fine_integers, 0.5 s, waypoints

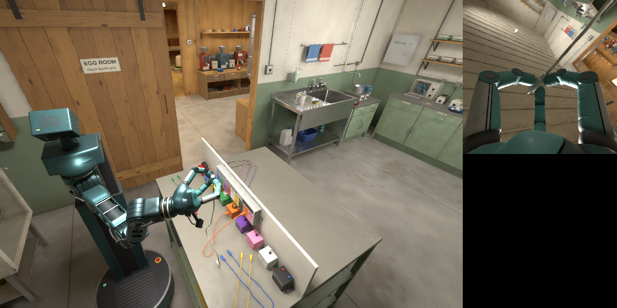R 528 419 1488, -30 94 14, -95 -30 -1, 15, tips 0 -17 136, 13 7 136, -13 7 136. Base. Camera 1011 188 1943, -71 43 -56, 50 86 3
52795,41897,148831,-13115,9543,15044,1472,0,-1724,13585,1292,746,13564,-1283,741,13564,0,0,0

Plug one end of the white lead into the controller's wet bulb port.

44238,41728,142414,-15780,9635,15266,0,0,-1320,13285,998,350,13329,-1152,423,13414,18,0,4
